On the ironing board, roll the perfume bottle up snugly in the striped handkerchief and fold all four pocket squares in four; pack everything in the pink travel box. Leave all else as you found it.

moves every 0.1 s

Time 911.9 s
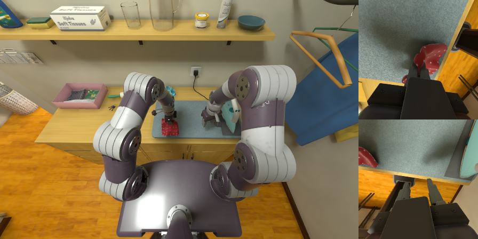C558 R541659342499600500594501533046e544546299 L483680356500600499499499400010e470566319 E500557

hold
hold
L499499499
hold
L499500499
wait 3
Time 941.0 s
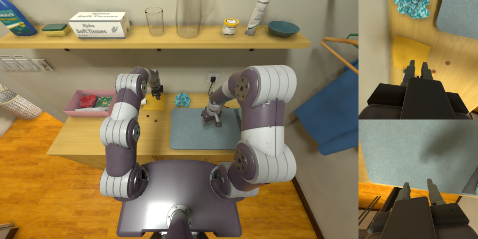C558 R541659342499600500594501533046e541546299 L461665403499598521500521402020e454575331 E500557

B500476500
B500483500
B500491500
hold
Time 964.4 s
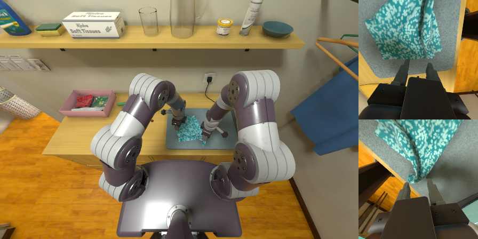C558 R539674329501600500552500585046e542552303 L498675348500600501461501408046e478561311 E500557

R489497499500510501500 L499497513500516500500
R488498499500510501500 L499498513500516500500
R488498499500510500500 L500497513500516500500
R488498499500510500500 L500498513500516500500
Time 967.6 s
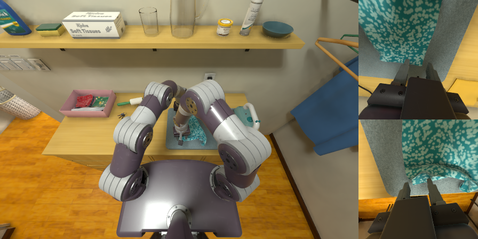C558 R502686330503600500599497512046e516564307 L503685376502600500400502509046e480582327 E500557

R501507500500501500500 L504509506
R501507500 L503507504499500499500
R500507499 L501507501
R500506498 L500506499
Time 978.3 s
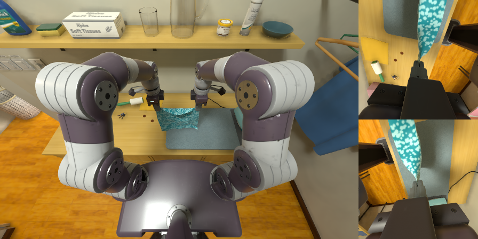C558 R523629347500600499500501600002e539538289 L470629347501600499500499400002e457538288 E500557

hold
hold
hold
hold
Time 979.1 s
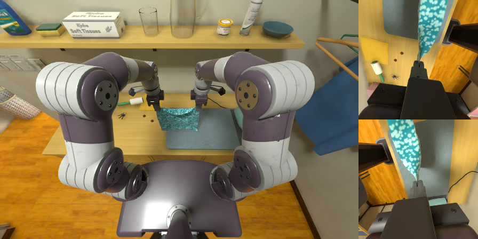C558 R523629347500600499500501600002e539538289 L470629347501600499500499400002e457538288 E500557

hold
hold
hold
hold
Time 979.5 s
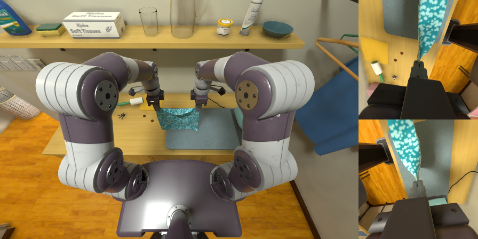C558 R523629347500600499500501600002e539538289 L470629347501600499500499400002e457538288 E500557

hold
hold
hold
hold
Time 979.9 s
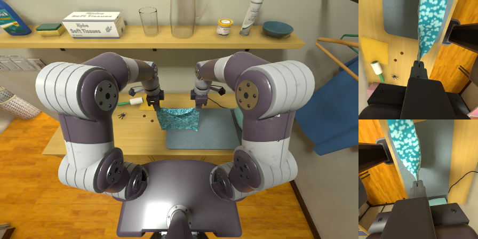C558 R523629347500600499500501600002e539538289 L470629347501600499500499400002e457538288 E500557

hold
hold
hold
B498498500
B492490500
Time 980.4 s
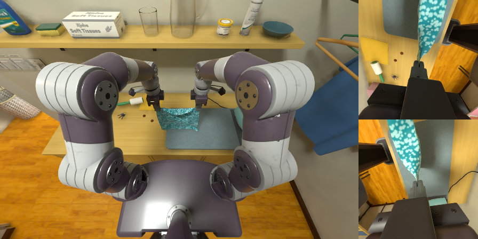C558 R523629347501600499500501600002e539538289 L470629347501600499500499400002e457538288 E500557

B483478500
L504497495501500501500 B475467501
B470460501
L505498497 B468457501
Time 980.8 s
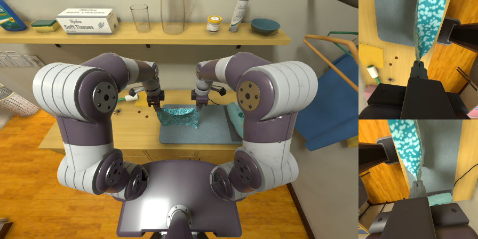C558 R523628347500600500500500600002e537538290 L471628346500600500500500400002e455538289 E500557

B470461500
R497501502500500500500 B476470500
B486482500
hold
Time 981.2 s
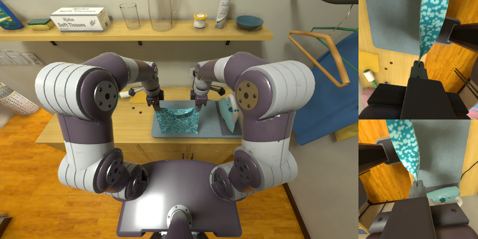C557 R522628348500600500500500600002e536538291 L469628348500600500500500400002e454538290 E500557

hold
R497500503
hold
hold
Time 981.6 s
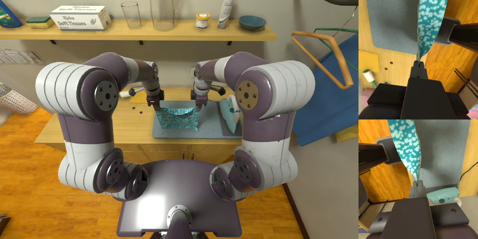C558 R523629347500600499500501600002e539538288 L470629347501600500500500400002e458538287 E500557

hold
hold
hold
hold
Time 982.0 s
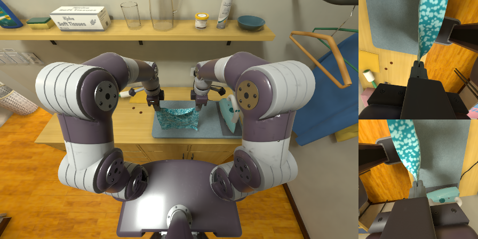C558 R523629347500600500500500600002e539538289 L470629347500600500500500400002e457538288 E500557

hold
hold
hold
R501500498 L499499498
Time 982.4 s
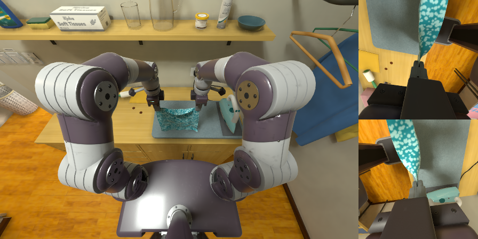C558 R523629347500600500500500600002e539538289 L470629347500600500500500400002e457538288 E500557

R502500499 L498500499
R502500499
R502500499 L498500499
R502500499 L498500499
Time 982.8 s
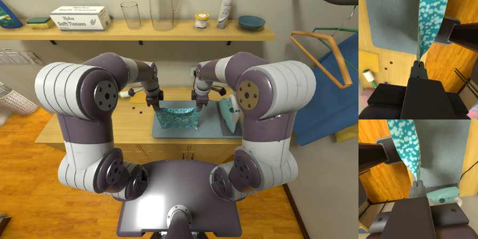C558 R524629347500600500500500600002e539538289 L469629347500600500500500400002e457538288 E500557

R502500498 L498500499
R502500498 L498500499
R502500499 L498501498
hold
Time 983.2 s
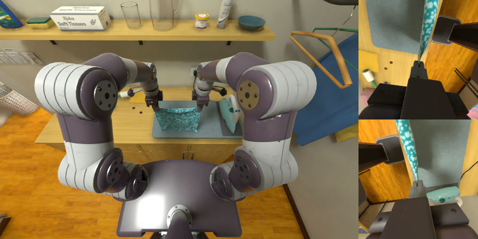C558 R525629347500600500500500600002e539538289 L468630347500600500500500400002e456538288 E500557

R501500499 L499500499
L499499499
hold
hold
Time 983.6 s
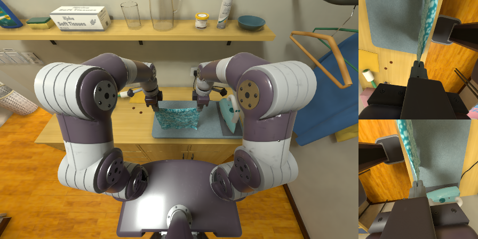C558 R525630347500600500500500600002e539538289 L468630347500600500500500400002e456538288 E500557

hold
hold
hold
hold
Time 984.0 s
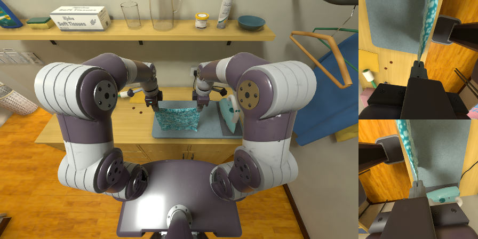C558 R525630347500600500500500600002e539538289 L468630347500600500500500400002e456538288 E500557

hold
hold
hold
hold
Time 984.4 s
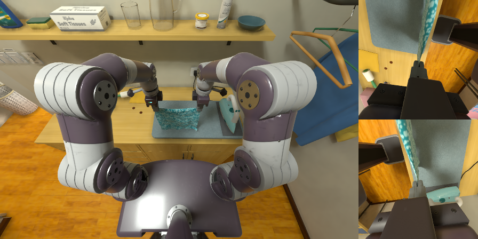C558 R525630347500600500500500600002e539538289 L468630347500600500500500400002e456538288 E500557

hold
hold
hold
hold
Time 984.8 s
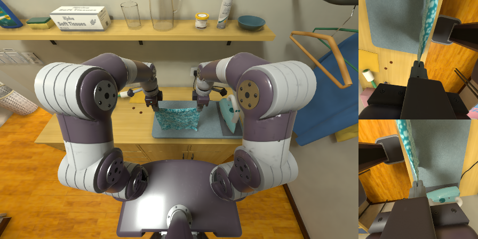C558 R525630347500600500500500600002e539538289 L468630347500600500500500400002e456538288 E500557

hold
hold
R501500480 L500500481
R501502462e503496485 L500501463e497488473
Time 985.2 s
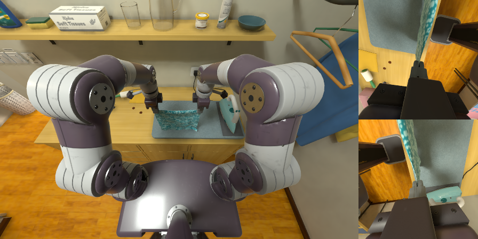C558 R525630342500600500500500600002e540538285 L468630342500600500500500400002e456538284 E500557

R500502455 L500502455
R500503458 L499504460
R501506469 L499507470
R501510479 L500509479
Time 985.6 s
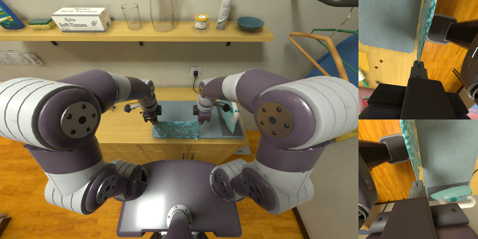C557 R525633328500600500500500600002e542535276 L468633328501600501500501400002e454535275 E500557

R500517486 L500515487499501501500
R500523491500500500500 L500523491
R500532494 L500533494500500500500
R500538495 L500538495
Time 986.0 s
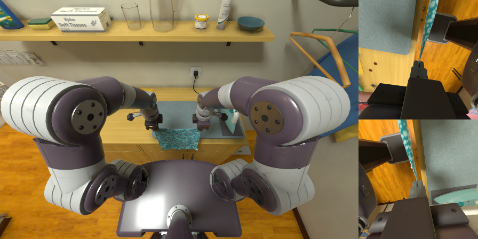C558 R525645324500600500500500600002e541537277 L468645324500600500499500400002e455537277 E500557

R500538496 L499538496
R500533498 L499533498
R500526502 L500526502
R500519506 L500520506
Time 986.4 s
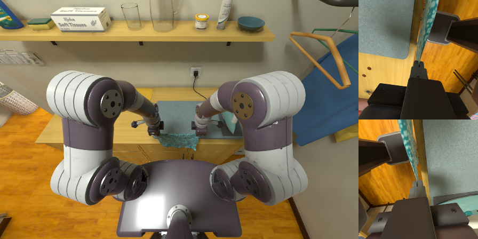C558 R525659324500600500500500600002e537542287 L468659324500600500499500400002e458542287 E500557

R500515511 L500515511
R500514516 L500513515
R501513518 L500512518
R501512520 L499512520
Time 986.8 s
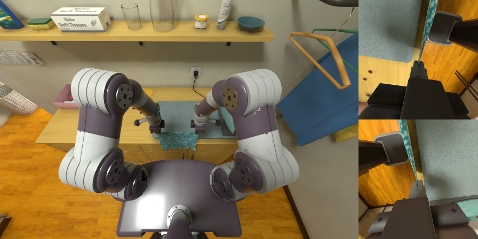C558 R525665331500600500500500600002e536547296 L468665331500600500499500400002e460546296 E500557

R500512521 L499512521
R500512521 L500513522
R501512522 L500513523
R501512525 L500512524
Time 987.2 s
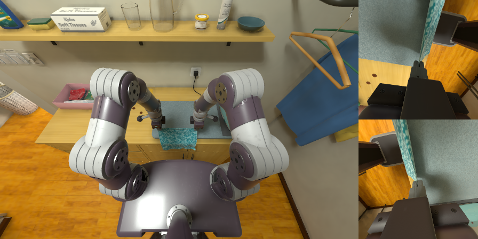C558 R525670341500600500500500600002e535553305 L468671341500600499499499400002e460552305 E500557

R501512526 L500511526
R500511526 L500510527
R500510526 L499510526
R501509525 L499509525
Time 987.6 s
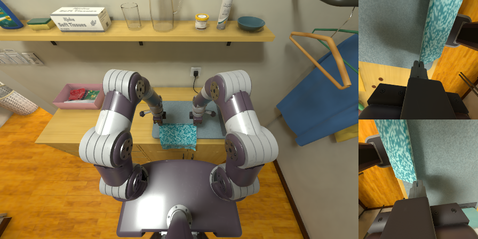C558 R525676352500600499500501600002e534560313 L468676352500600499499499400002e461559314 E500557

R501508524 L500507524
R501506524502500500500 L500507523502500500500
R501506523503500500500 L499506523503500500500
R500506522503500500500 L499505523
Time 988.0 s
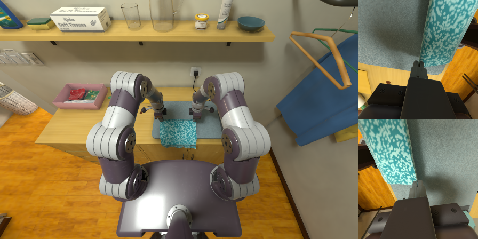C558 R525679362500600502500498600002e534566319 L468679363500600501499501400002e461565320 E500557

R500505522 L499505522503500501500
R501505522502500500500 L500505522
R501504522503500500500 L500504522503500500500
R501503522503500500500 L500503522
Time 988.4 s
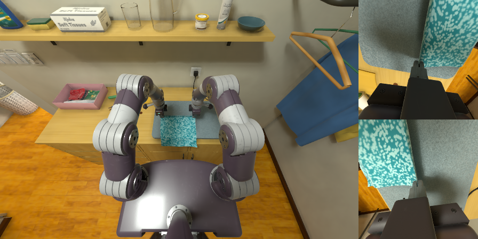C558 R525682372499600504500496600002e534571324 L468682372500600504499504400002e461571324 E500557

R501502522503500499500 L499502522503499500500
R501502522503500499500 L499502521503499500500
R501501522503500500500 L499501521503500500500
R501501522503500500500 L499501522503500501500
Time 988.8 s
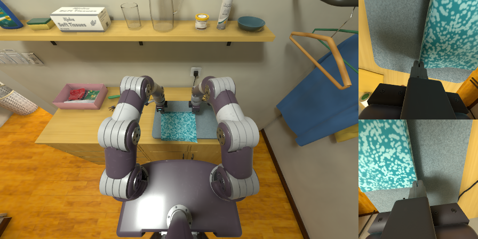C558 R525683382500600507500493600002e535576328 L468683382500600507500507400002e461576328 E500557

R501501521503500500500 L499501522503500501500
R501501521503500500500 L499501521503500500500
R501500520503500499500 L499500521503500500500
R501499519503500499500 L499499519503500500500
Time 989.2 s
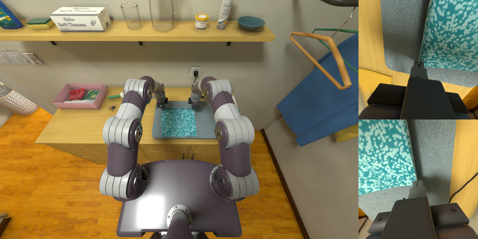C558 R525684391500599511500489599002e535582331 L468684391500599511500511401002e461581332 E500557

R501499511 L499498512
hold
R501498499501500500500 L499498499501500501500
hold
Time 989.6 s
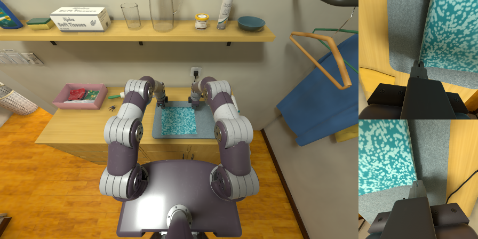C558 R525684393500599512500488599002e535584332 L468684394500599512499512401002e461583332 E500557

hold
hold
R500492495 L500493495499500500500
R500485491498500499500 L500486490498500500500
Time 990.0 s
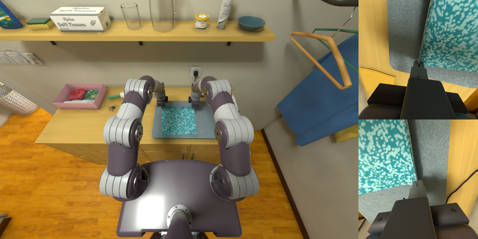C558 R525682392500599512500488599002e535583331 L469682392500599512499512401002e461582332 E500557

R501482487 L500483486497500501500
R501483486498501500500 L500484485497500501500
R500485484497501500500 L500485484497500500500
R500486483497500500500 L500486482497500500500
